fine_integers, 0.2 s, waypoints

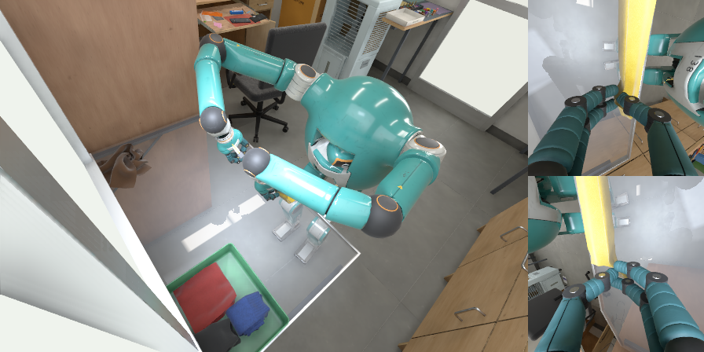R 383 -217 903, -46 3 -89, 88 -9 -46, 0, tips 0 -5 145, 12 5 147, -12 -3 144. L 395 -30 900, -44 4 -90, -89 9 45, 0, tips 0 9 146, 12 -5 147, -12 -4 147. Base. Camera 814 228 1574, -50 -38 -78, -71 69 12
38340,-21671,90344,-20518,-18532,4692,0,0,-514,14540,1151,489,14674,-1151,-307,14385,39534,-2993,89959,18715,-20651,-4781,0,0,851,14645,1152,-466,14700,-1152,-362,14744,0,0,0

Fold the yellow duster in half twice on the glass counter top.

40858,-21942,89236,-20592,-18612,4515,0,0,1804,13146,1151,-1447,13650,-1152,-1494,13694,42054,-3264,88951,18740,-20853,-4657,0,0,-1718,13178,1152,1431,13707,-1152,1639,13680,-4,6,1
